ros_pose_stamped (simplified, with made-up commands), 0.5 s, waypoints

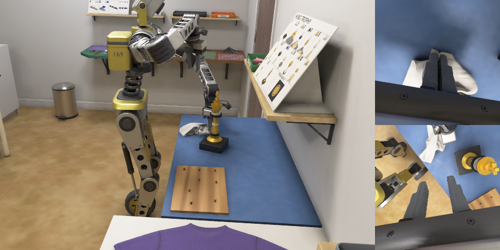R 288 -204 372, 10 18 -98, 87 -48 0, 31. L 392 -115 21, 1 -1 -100, -46 -89 0, 3. Base. Camera 204 -1715 751, 4 91 -41, 100 -3 2
right_pose: {position: {x: 0.2884, y: -0.2042, z: 0.3718}, orientation: {x: -0.857, y: -0.505, z: -0.089, w: 0.054}}
right_gripper: {position: 0.0310}
left_pose: {position: {x: 0.3917, y: -0.1148, z: 0.0212}, orientation: {x: 0.972, y: -0.236, z: 0.007, w: 0.001}}
left_gripper: {position: 0.0026}
base: {forward: 0.0000, left: 0.0000, turn_left: 0.000}

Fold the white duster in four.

right_pose: {position: {x: 0.2883, y: -0.2041, z: 0.3719}, orientation: {x: -0.857, y: -0.505, z: -0.089, w: 0.054}}
left_pose: {position: {x: 0.4317, y: -0.1098, z: 0.0540}, orientation: {x: 0.972, y: -0.226, z: 0.062, w: 0.017}}
left_gripper: {position: 0.0000}
base: {forward: 0.0000, left: 0.0000, turn_left: 0.001}
